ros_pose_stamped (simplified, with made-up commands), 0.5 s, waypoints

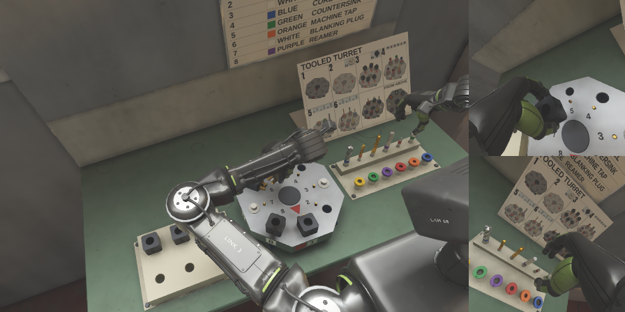R 433 -308 199, 0 0 -100, 100 0 0, 48, tips 15 15 124, 24 78 125, 6 78 125, -10 40 66, -22 39 59. L 463 92 166, 0 0 -100, -93 -37 0, 40, tips 15 -17 124, 24 -72 125, 6 -72 126, -10 -43 56, -22 -42 51. Base. Camera -42 339 929, 61 -15 -78, -34 -93 -10
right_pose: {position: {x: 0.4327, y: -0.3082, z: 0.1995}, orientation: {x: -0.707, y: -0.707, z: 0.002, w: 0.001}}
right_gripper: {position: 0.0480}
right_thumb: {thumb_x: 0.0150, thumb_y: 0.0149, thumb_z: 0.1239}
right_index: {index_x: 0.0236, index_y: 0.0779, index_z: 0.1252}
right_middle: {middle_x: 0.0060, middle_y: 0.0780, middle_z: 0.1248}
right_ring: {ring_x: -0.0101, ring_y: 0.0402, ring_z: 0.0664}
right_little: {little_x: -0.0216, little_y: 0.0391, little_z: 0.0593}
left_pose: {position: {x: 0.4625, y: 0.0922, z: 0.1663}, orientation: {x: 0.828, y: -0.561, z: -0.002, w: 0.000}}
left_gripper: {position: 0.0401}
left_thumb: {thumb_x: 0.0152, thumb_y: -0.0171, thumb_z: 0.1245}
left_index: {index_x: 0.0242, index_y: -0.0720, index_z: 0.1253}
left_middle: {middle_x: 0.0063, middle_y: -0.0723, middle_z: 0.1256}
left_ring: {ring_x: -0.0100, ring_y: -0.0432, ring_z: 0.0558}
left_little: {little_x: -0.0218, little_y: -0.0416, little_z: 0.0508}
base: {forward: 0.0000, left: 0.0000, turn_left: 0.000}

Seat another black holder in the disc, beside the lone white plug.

right_pose: {position: {x: 0.4323, y: -0.3085, z: 0.1997}, orientation: {x: -0.707, y: -0.707, z: 0.002, w: 0.001}}
right_thumb: {thumb_x: 0.0151, thumb_y: 0.0148, thumb_z: 0.1239}
right_index: {index_x: 0.0236, index_y: 0.0782, index_z: 0.1249}
right_middle: {middle_x: 0.0059, middle_y: 0.0781, middle_z: 0.1249}
right_ring: {ring_x: -0.0101, ring_y: 0.0403, ring_z: 0.0665}
right_little: {little_x: -0.0208, little_y: 0.0387, little_z: 0.0594}
left_pose: {position: {x: 0.4916, y: 0.0173, z: 0.1670}, orientation: {x: 0.915, y: -0.403, z: 0.000, w: -0.001}}
left_gripper: {position: 0.0255}
left_thumb: {thumb_x: 0.0172, thumb_y: -0.0463, thumb_z: 0.1167}
left_index: {index_x: 0.0219, index_y: -0.0566, index_z: 0.1214}
left_middle: {middle_x: 0.0053, middle_y: -0.0568, middle_z: 0.1194}
left_ring: {ring_x: -0.0101, ring_y: -0.0435, ring_z: 0.0557}
left_little: {little_x: -0.0211, little_y: -0.0408, little_z: 0.0515}
